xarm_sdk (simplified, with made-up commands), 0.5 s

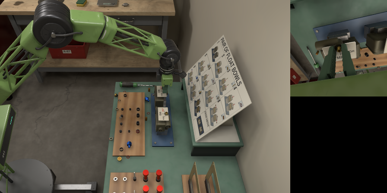R 999 42 1012, 0 -1 -100, -14 -99 1, 16. Base. Camera 740 -722 1866, 14 65 -75, 98 -20 1
arm.set_servo_cartesian([998.9, 42.2, 1011.7, 179.5, 0.1, -8.2])
arm.set_gripper_position(128)
base.move(0.0, 0.0, 0.0)

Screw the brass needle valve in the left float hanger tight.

arm.set_servo_cartesian([999.4, 42.2, 1011.8, 179.5, 0.1, -8.2])
arm.set_gripper_position(0)
base.move(0.1, 0.0, 0.0)
